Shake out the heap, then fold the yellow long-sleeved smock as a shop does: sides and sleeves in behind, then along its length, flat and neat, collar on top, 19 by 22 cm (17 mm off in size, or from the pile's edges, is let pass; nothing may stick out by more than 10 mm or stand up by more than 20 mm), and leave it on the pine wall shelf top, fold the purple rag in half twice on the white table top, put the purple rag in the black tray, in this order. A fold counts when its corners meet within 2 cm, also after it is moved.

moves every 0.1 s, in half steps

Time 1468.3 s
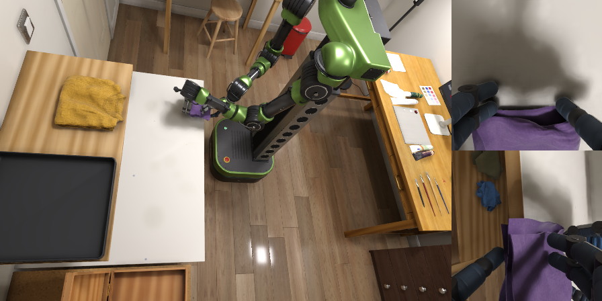C562 R556807443421553470445416496043t500469646i512530647m488530647e641769529 L532804451500600499518501598061t500540645i512461646m488461647e612764419

R496496499t500505499i500496499m500496499
R502496499t500503500i500497500m500497500
R504494501t500505499i500496499m500496499
R506494500t500513497i500490498m500490498
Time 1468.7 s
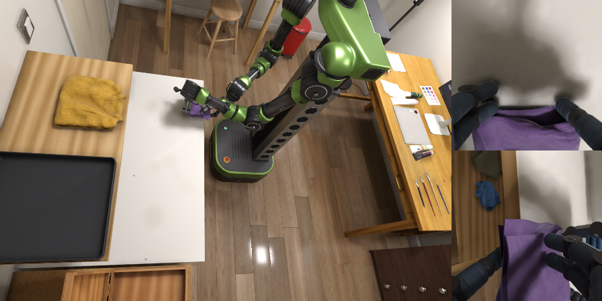C562 R556807443421553470445416496036t500473645i512526646m488526646e641769528 L532804451500600499518501598061t500540645i512461646m488461647e612764419

R506494500t500504500i500496500m500496500
R506492500t500502501i500497501m500497501
R506492500t500500502i500498501m500498501
R506494500t500503501i500496501m500496501
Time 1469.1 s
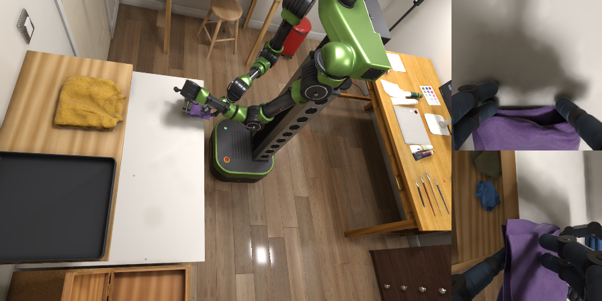C562 R556806443421553470445416496025t500479645i512521646m488521646e641769529 L532804451500600499518501598061t500540645i512461646m488461647e612764419

R506494500t500504500i500495500m500495500
R506494500t500502500i500498500m500498500
R504496501t500508497i500494498m500494498
Rt500502500i500498500m500498500
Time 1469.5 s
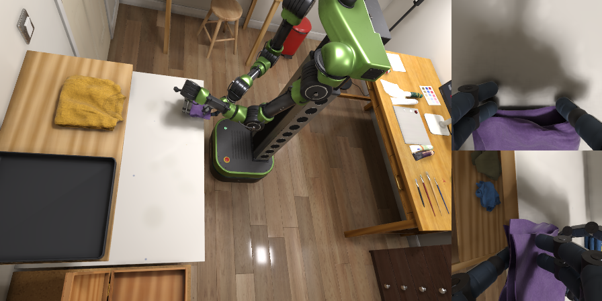C562 R557805443421553470445416496016t500483645i512516646m488516646e641769529 L532804451500600499518501598061t500540645i512461646m488461647e612764419

Rt500505498i500495499m500495499
Rt500500502i500499501m500499501
R502498501t500502501i500496500m500496500
Rt500502502
Rt500504500i500496500m500496500
Rt500505500i500496501m500496501
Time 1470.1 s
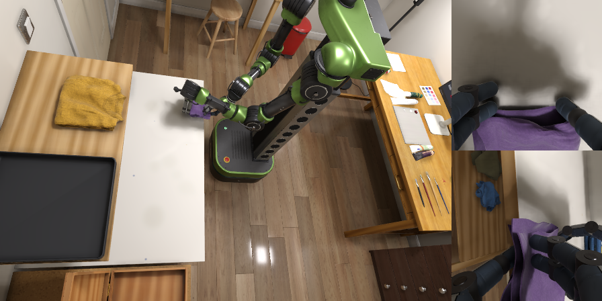C562 R557805443421553470445416496005t500488646i512511646m488511646e642769529 L532804451500600499518501598061t500540645i512461646m488461647e612764419

Rt500506499i500496500m500496500
Rt500506500i500495500m500495500
Rt500506499i500494499m500493499
Rt500501499i500493499
Ri500492499m500497499
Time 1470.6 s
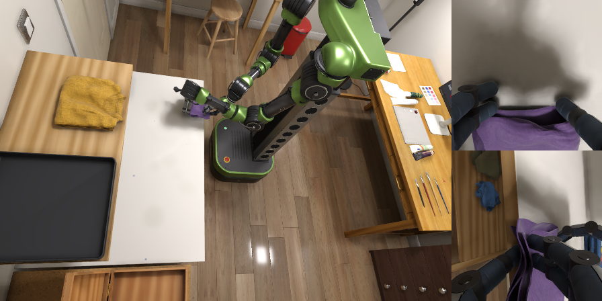C562 R557805443421553470445416496002t500489647i512508648m488508648e642769529 L532804451500600499518501598061t500540645i512461646m488461647e612764419

Ri500492498
Rt500513495i500492496m500490496
Rt500524488i500484491m500482491
Rt500533480i500477486m500474486
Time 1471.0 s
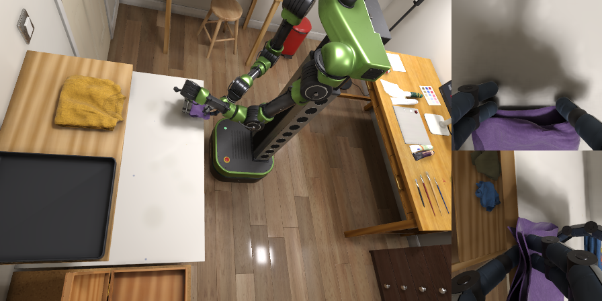C562 R557805443421553470445416496000t500490646i512506647m488508648e642769529 L532804451500600499518501598061t500540645i512461646m488461647e612764419

Rt500533479i500475485m500474485
R504500499t500532480
Ri500476486
R504500501
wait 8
L500496500501500502500
R502498499 L498492501
L496486499499500504500
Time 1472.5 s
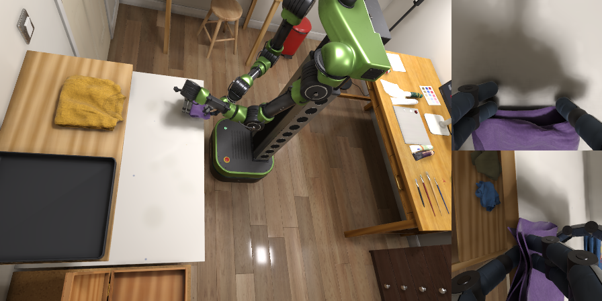C562 R557805443421553470445416496000t500490646i512506647m488508647e642769529 L531804451500600499518501598061t500540645i512461646m488461647e612764419

R502496499 L491478498498500509500
R502496499 L489470497499500511500
R502494499 L486464495499500513500
R502492499 L487460489500498515500
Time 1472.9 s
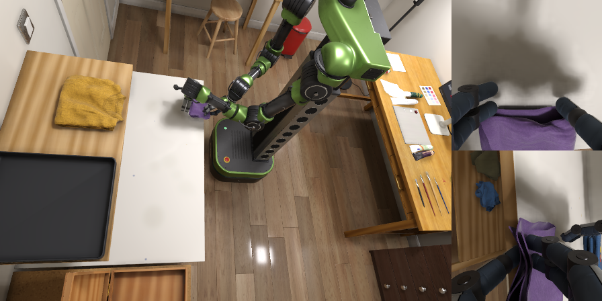C562 R557804443421553470445416496000t500490646i512506647m488508647e642769529 L529799451495600498518503598061t500540645i512461646m488461647e612764419

R502492499 L487460483500498515500
R502490499m500474486 L489462476500498515500
R502490499 L490462470500498515500
R500488500 L490464463500496515500
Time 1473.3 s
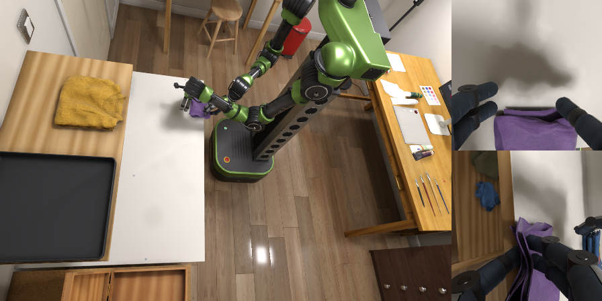C562 R558803443421553470445416496000t500491646i512506647m488508647e642769529 L527793447486599498516504599061t500540645i512461646m488461647e613764418

R500488500 L491466459500496515500
R500486500 L495470458500496515500
R500486500 L497472457500498515500t500496500i500504500m500504500
R499484502 L501476458500498515500t500495500i500505500m500505500
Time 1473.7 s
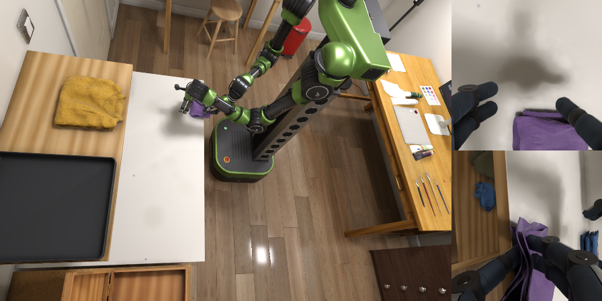C562 R557801443421553470445416496000t500491646i512506647m488508647e641769529 L525788441478598498514505599060t500539645i512462646m488462647e615765416

R497484503 L503480460500498515500t500495500i500505500m500505500
R497482503 L503482460500498515500t500493499i500505499m500505499
R495480504 L505484457500498515500t500498500i500502500m500502500
R493476506 L504484455500498515500
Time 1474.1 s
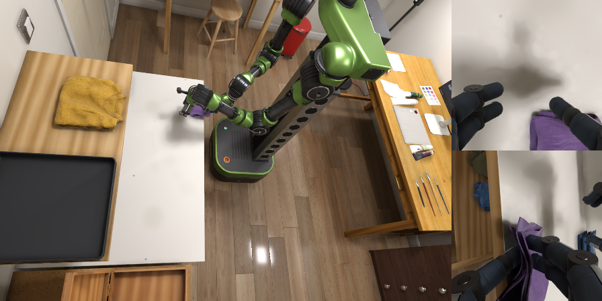C562 R556798443421553470445416496000t500491646i512506647m488508647e641769528 L525785434470595498512506599048t500532645i512468646m488468646e618766414

R491474507 L506484455498498515500
R491474507 L508486454498498515500
R490472507 L508488452500498515500t500501500
R488470510 L508488452500498515500
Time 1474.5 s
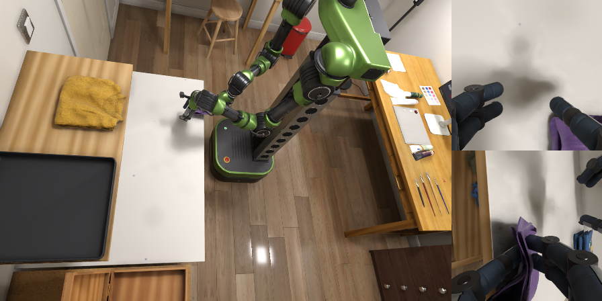C562 R555794444421553470445416496000t500491646i512506647m488508647e640769527 L526783426462593497511507599049t500534645i512467646m488467647e623767413

R488470510 L509490452500498515500
R488468510 L509488452500498515500
R488466510 L509488452500498515500t500496500i500504500m500504500
R488466510 L508488454500498515500t500495500i500505500m500505500
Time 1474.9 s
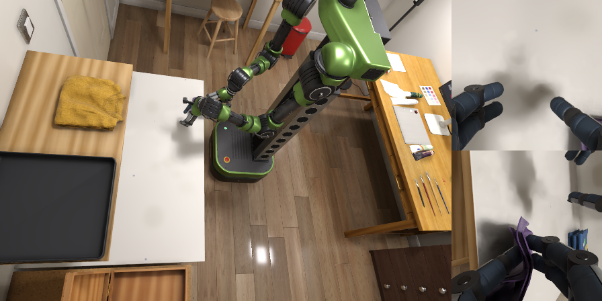C562 R552789446421553470445416496000t500491646i512506647m488508647e640769526 L527781418455589497509508599049t500534645i512468646m488468647e627768411

R488466510501500502500 L508488454500498515500t500499500i500501500m500501500
R488466510499500504500 L510488454500498515500t500492498i500506499m500506499
R489464511 L510486454499498513500t500499500i500500501m500501500
R489462513499500504500 L511488456501496512500t500493499i500505499m500506499
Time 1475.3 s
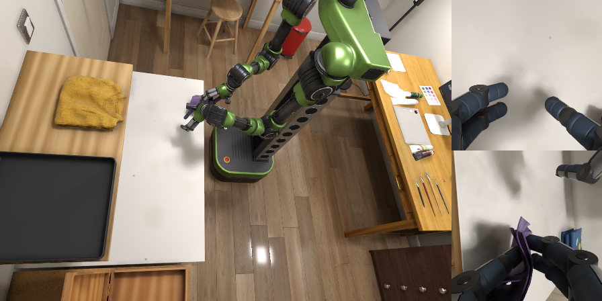C562 R550783447420552469446416496000t500491646i512506647m488508647e639769525 L528779410448585497507508599038t500527644i512473646m488473646e631768411

R487458514499500504500 L512488455501496512500t500502501i500499500m500499500
R487458514500500506500 L512488455501496512500
R487454514 L512488455501498512500m500498501
R488454516499500504500 L514488455501498512500
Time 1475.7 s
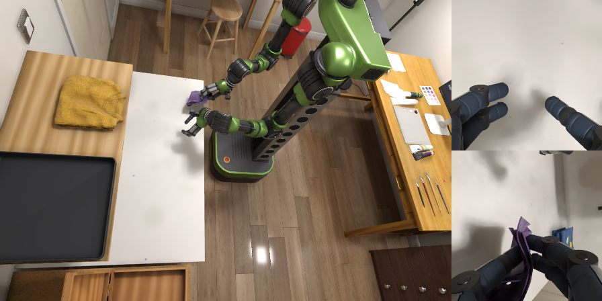C562 R548777449419550469449414496000t500491646i512506647m488508647e638769524 L529777402442581497505508600039t500529645i512472646m488472646e634769411

R486452516499500504500 L515488456501496512500
R488458516499500504500 L514490461501496510500
R489464513499500504500 L510490468500498508500
R492474510 L508492477500498506500
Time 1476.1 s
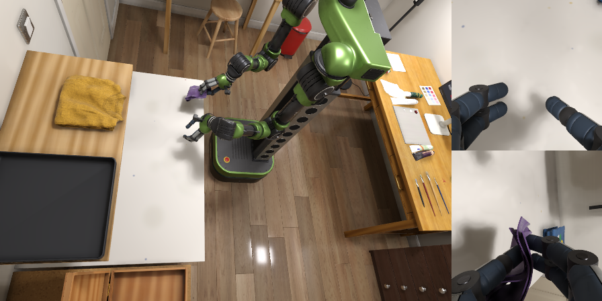C562 R546770452418548469450413497000t500491646i512506647m488508647e636769522 L531775395437578497503507600040t500529645i512472646m488472647e636769411

R496482507 L506494486
R499490504501500502500
L503498497
hold
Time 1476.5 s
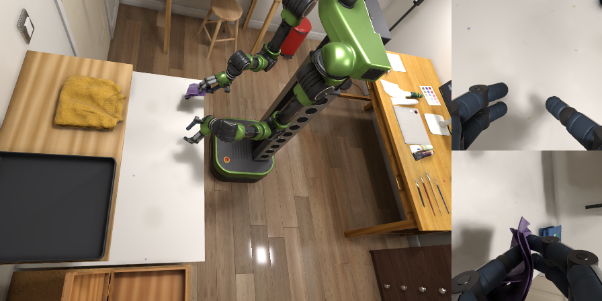C562 R545767453418547469451413497000t500491646i512506647m488508647e636769522 L532775393436577496502507600040t500529645i512472646m488472647e637769411

R502498501
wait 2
R502496501 L501496502
R502488501e500490500 L502488501e500490500
R502476501e500476500 L502476501e500476500
R502462499e500460500 L502460501e500460500
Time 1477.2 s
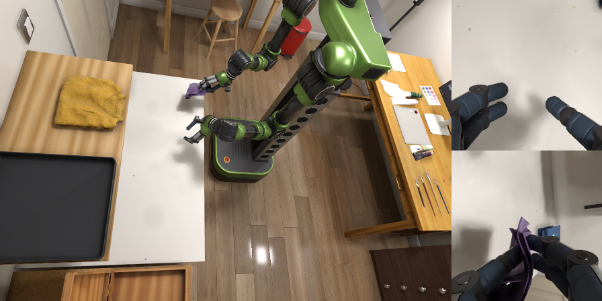C562 R545766453417547469451413497000t500491646i512506647m488508647e636768521 L532773393436577496502507600040t500529645i512472646m488472647e637768411

R502448499e499450498 L502448501e500450500
R502436501e497446497 L502436501e495446497
R502434501e495446495 L502434501e495446497
R501438502e497446497 L501438502e495446497
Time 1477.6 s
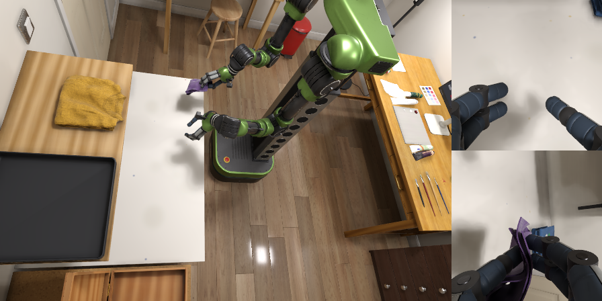C562 R545756453417547469452413497000t500491646i512506647m488508647e635759521 L532764393436577496502507600040t500529645i512472646m488472647e636759411

R501442502e498446499 L501442502e498446499
R502444501e500446500 L501442502e498446499
R502444501e500446500 L502442501e498446499
R502446501e500446500 L502446501e500446500
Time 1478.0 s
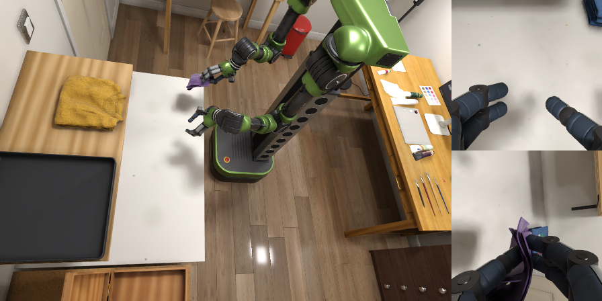C562 R545747453417547469451413497000t500491646i512506647m488508647e635750521 L532754393436577496502507600040t500529645i512472646m488472647e636750411

R502446501e500446500 L502446501e500446500
R502444501e500446500 L502446501e500446500
R502444501e500446500 L502444501e500446500
R502446501e500446500 L502444501e500446500
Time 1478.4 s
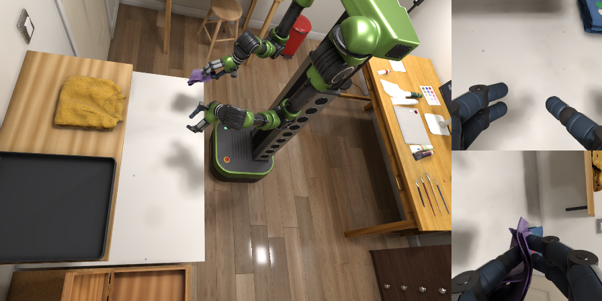C562 R545738453417547469451413497000t500491646i512506647m488508647e635741521 L532746393436577496502507600040t500529645i512472646m488472647e636741411

R502448501e500446500 L502446501e500446500
R502448501e500446500 L502446501e500446500
R502446501e500446500 L502446499e500446500
R502444501e500446500 L502444499e498446499
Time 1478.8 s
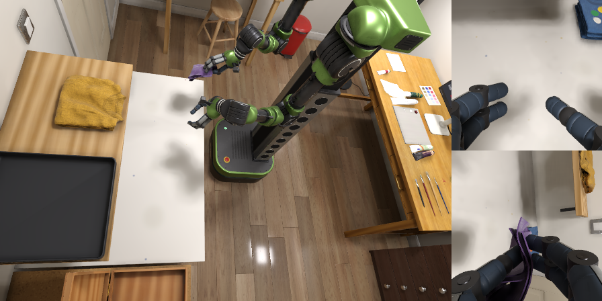C562 R545729453417547469451413497000t500491646i512506647m488508647e635732521 L532737393436577496502507600040t500529645i512472646m488472647e636732411

R502448501e500446500 L502448501e500446500
R502456501e503446503 L501456502e504446501
R502470501e505458505 L501470502e505458503
L502482501
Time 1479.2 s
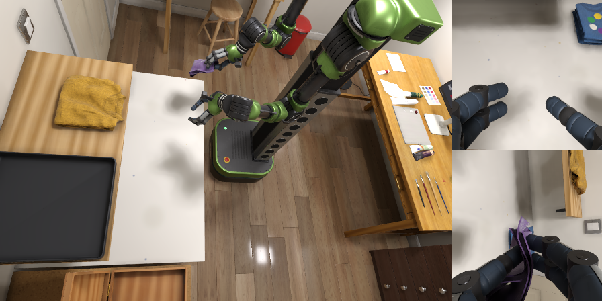C562 R545722453417547469451413497000t500491646i512506647m488508647e635724521 L532729393436577496502507600040t500529645i512472646m488472647e637724411

R502492501
hold
hold
hold
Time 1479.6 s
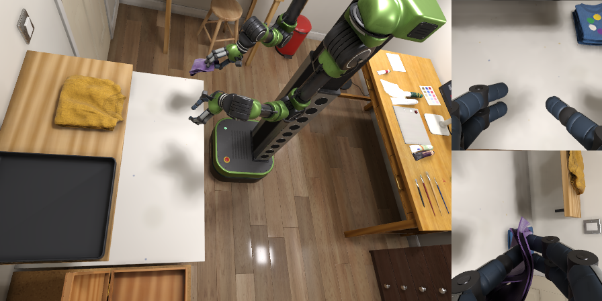C562 R545721453417547469451413497000t500491646i512506647m488508647e636723522 L532729393436577496502507600040t500529645i512472646m488472647e637723411

hold
B500502500
B501507500
B502513500
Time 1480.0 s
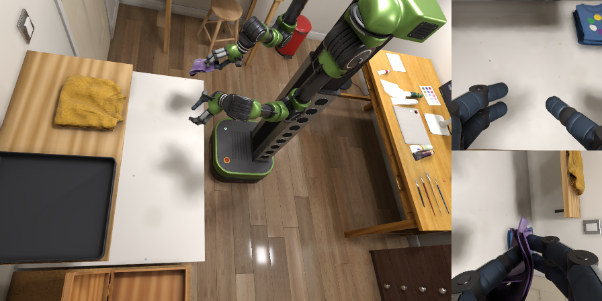C562 R545721451417547469452413497000t500491646i512506647m488508647e636723520 L532728392436577496502507600040t500529645i512472646m488472647e637723410

B503519500
B504525500
B506530500
B507535500
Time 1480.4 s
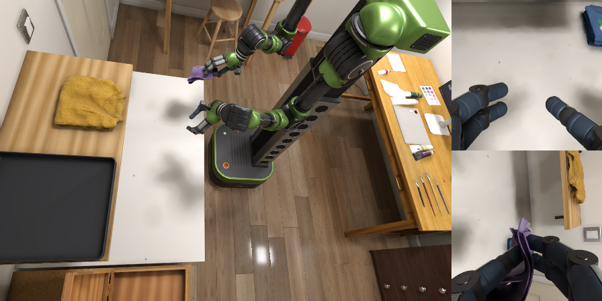C562 R543721439417547469452413497000t500491646i512506647m488508647e634723510 L530729380436577496502507600040t500529645i512472646m488472647e635723400

B507540500
B507545500
B508550500
B509553500
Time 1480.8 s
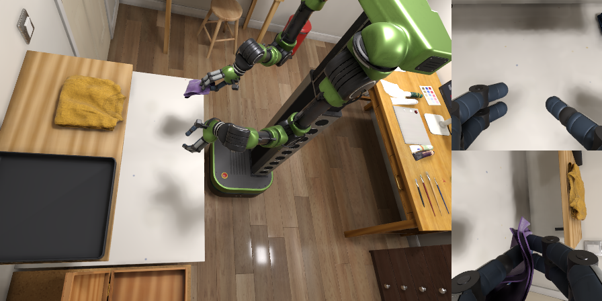C562 R540721419417547469451413497000t500491646i512506647m488508647e631723490 L527728359436577496502507600040t500529645i512472646m488472647e633723380

B510556500
B510559500
R500500500 B511562500
B511564500
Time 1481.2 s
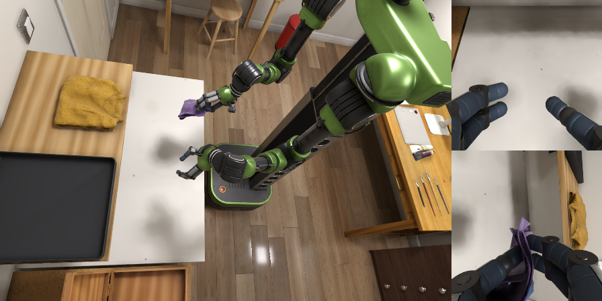C562 R536721392417547469451413497000t500491646i512506647m488508647e627723464 L523729332436577496502507600040t500529645i512472646m488472647e629723354

B511565500
B511566500
B512566501
B511566501
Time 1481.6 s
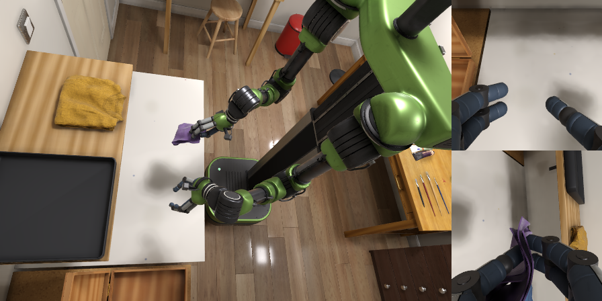C562 R532721362417547469452413496000t500491646i512506647m488508647e623723435 L519729303436577496502507600040t500529645i512472646m488472647e625723325

B511565500
B511564499
B511561500
B510559500
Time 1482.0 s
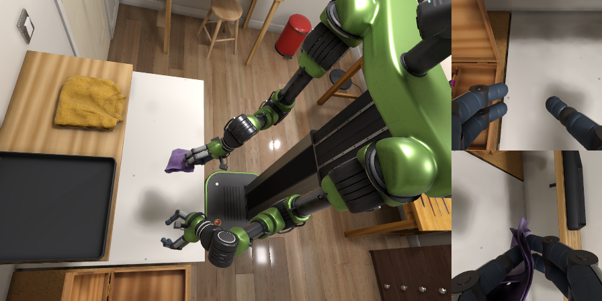C562 R528721334417547469451413496000t500491646i512506647m488508647e619723406 L515729274436577496502507600040t500529645i512472646m488472647e621723296

B509556500
B509553500
B509548500
B508544500
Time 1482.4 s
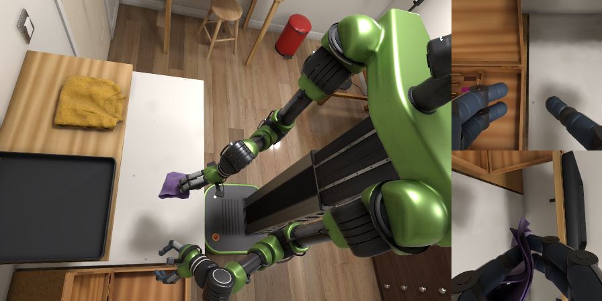C562 R525721311417547469452413496000t500491646i512506647m488508647e616723383 L512729252436577496502507600040t500529645i512472646m488472647e617723273

B507540500
B506535500
B505529500
B504523500
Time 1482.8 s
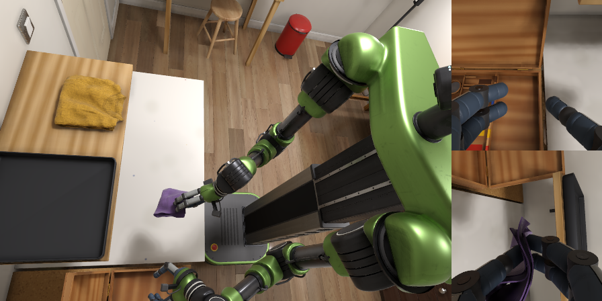C562 R522721296417547469451413496000t500491646i512506647m488508647e614723367 L510729237436577496502507600040t500529645i512472646m488472647e615723257

B503518500
B502512500
B501506500
hold
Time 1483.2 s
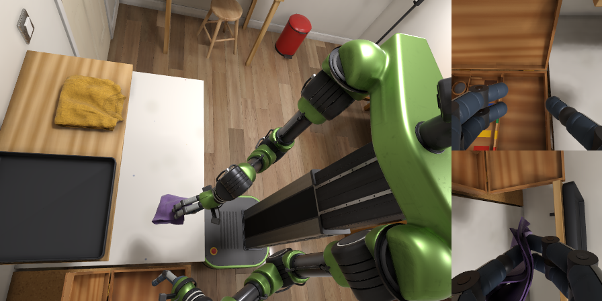C562 R522721292417547469451413496000t500491646i512506647m488508647e613723361 L509729233436577496502507600040t500529645i512472646m488472647e614723251

hold
hold
hold
hold
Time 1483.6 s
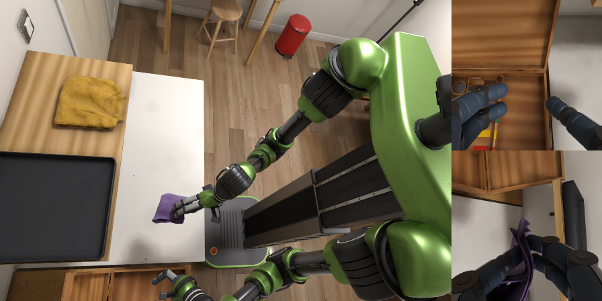C562 R522721293417547469451413497000t500491646i512506647m488508647e613723361 L509729233436577496502507600040t500529645i512472646m488472647e614723251

R502494499
R500488500501500502500
R497476503502500506500
R492464502501498510500
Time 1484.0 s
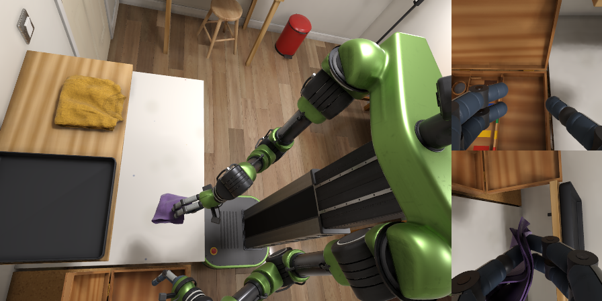C562 R521719292417546469453412496000t500491646i512506647m488508647e612723361 L509729233436577496502507600040t500529645i512472646m488472647e614723251

R487450504501498512500
R480438501502498516500
R471430502503498518500
R465428501503498520500
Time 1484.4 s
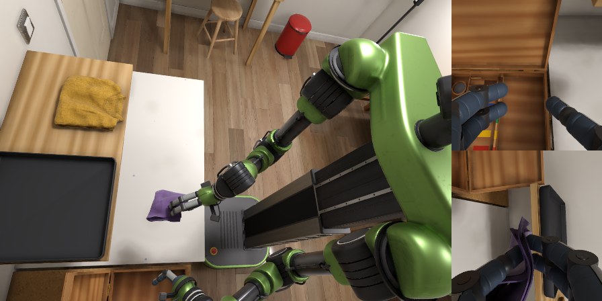C562 R517709292414539468461408494000t500491646i512506647m488508647e609722358 L509729233436577496502507600040t500529645i512472646m488472647e614723251

R461430502503498520500
R457432503503498520500
R449434504505498517500
R443436503504500513500
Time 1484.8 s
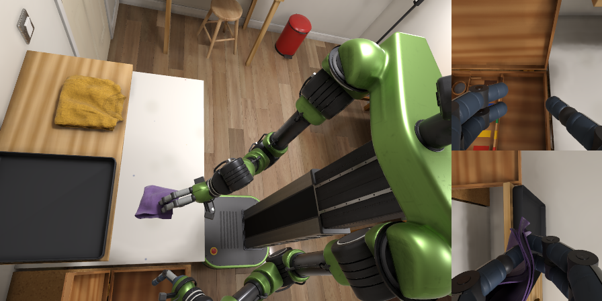C562 R509698293410530468471405492000t500491646i512507647m488508647e603722353 L509729233436577496502507600040t500529645i512472646m488472647e614723251

R437438503505500511500
R430442503505500511500
R426452502507500510500
R424462502507500509500
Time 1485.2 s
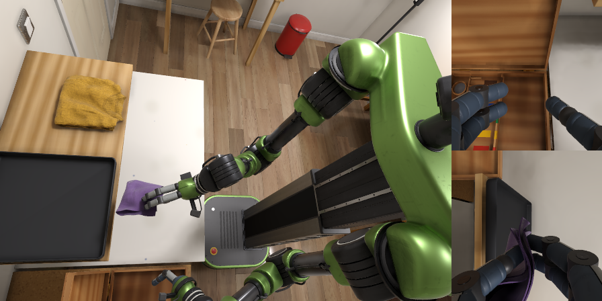C562 R497689293409526469476404489000t500491646i512507647m488508647e593719346 L509729233436577496502507600040t500529645i512472646m488472647e614723251

R424474502506500507500
R422484503505500503500
R420492503504498499500
R418496504505498496500
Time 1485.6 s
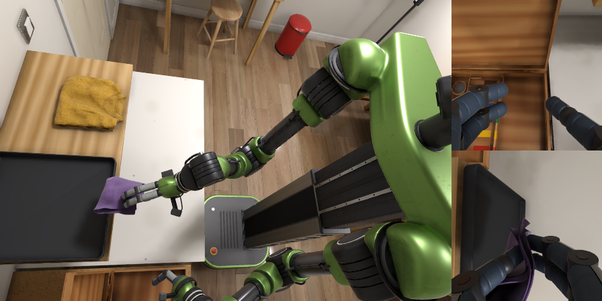C562 R484686293409526469477404486000t500491646i512507647m488508647e584715342 L509729233436577496502507600040t500529645i512472646m488472647e614723251

R416498503505500495500
R415500501505500495500
R413498501505500495500
R414500503505498495500
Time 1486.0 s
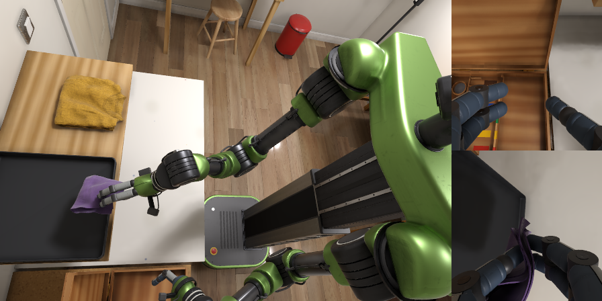C562 R469687293410530470474405483000t500491646i512507647m488508647e574710339 L509729233436577496502507600040t500529645i512472646m488472647e614723251

R414498503504498493500
R414500503504498493500
R415500501505500495500
R416500503507500494500
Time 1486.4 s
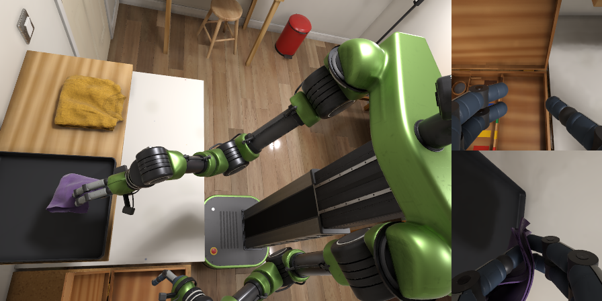C562 R454687292411534470471407480000t500491646i512507647m488508647e563703337 L509729233436577496502507600040t500529645i512472646m488472647e614723251

R419502502506500492500
R421506501504500493500
R426516502504500491500
R428526501504500491500
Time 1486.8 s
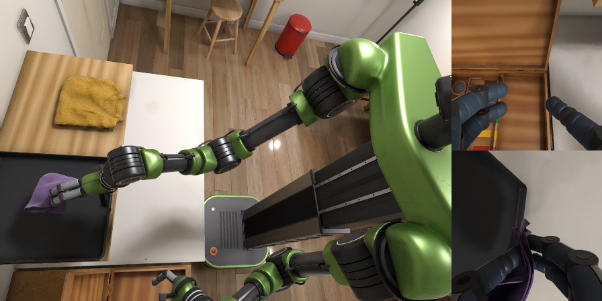C562 R441689292413540471466409477000t500491646i512507647m488508647e554694335 L509729233436577496502507600040t500529645i512472646m488472647e614723251

R434536502504500491500
R438542503504500491500
R451540501504500491500
R461534501
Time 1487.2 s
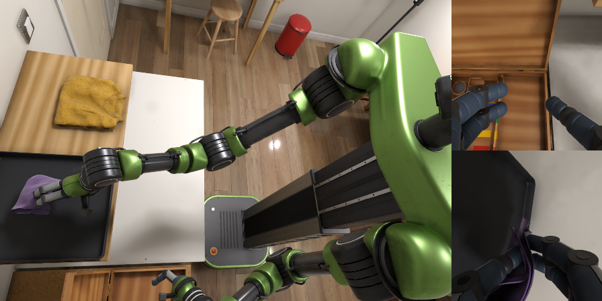C562 R431696292415545472461411476000t500491646i512506647m488508647e547687335 L509729233436577496502507600040t500529645i512472646m488472647e614723251

R473524501501500496500
R484516502501500498500
R492506502
hold
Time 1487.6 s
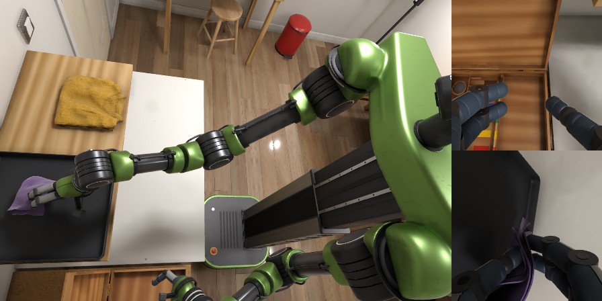C562 R427699292416546472460412475000t500491646i512506647m488508647e544683334 L509729233436577496502507600040t500529645i512472646m488472647e615723251

hold
hold
R503498503499498498500
hold
hold
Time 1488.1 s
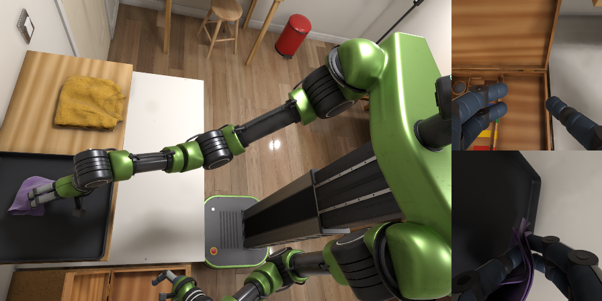C562 R427699292417547472459412475000t500491646i512506647m488508647e544683334 L509729233436577496502507600040t500529645i512472646m488472647e614723251

R502500501
R504504501500502500500
R506508498498502499500
R508512498497502497500
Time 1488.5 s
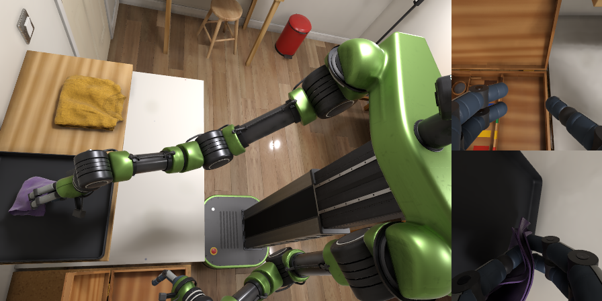C562 R427700292417547472458412476000t500491646i512506647m488508647e544683334 L509729233436577496502507600040t500529645i512472646m488472647e614723251

R507516496497502497500
R509518495497502497500
R509518495495504495500
R511516495494504493500
